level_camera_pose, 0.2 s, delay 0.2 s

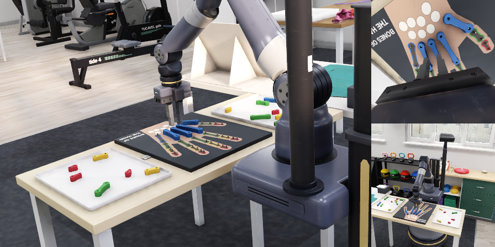R -81 515 1561, 0 100 0, 85 0 53, 21. Base. Camera 1375, -3 32 95, 100 10 0
R480629640500600500585500553021 B500500500

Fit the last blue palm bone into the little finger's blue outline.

R498628655500600500581500559021
